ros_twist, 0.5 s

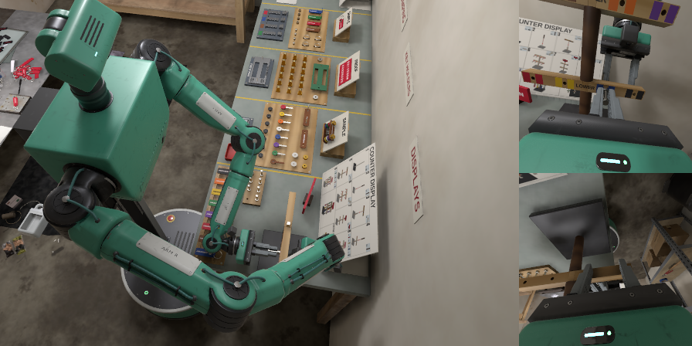R 587 -150 147, -48 0 -88, 0 -100 0, 50. L 529 -120 142, 100 0 0, 0 -100 -1, 9. Base. Camera 538 -515 1299, -8 51 -85, 99 17 1

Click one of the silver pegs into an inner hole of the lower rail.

right_twist: {linear: {x: 0.000, y: 0.000, z: 0.000}, angular: {x: 0.00, y: 0.00, z: 0.00}}
right_gripper: {position: 0.050}
left_twist: {linear: {x: -0.005, y: 0.001, z: 0.000}, angular: {x: 0.00, y: 0.00, z: 0.00}}
left_gripper: {position: 0.023}
cmd_vel: {linear: {x: 0.000, y: 0.000}, angular: {z: 0.000}}
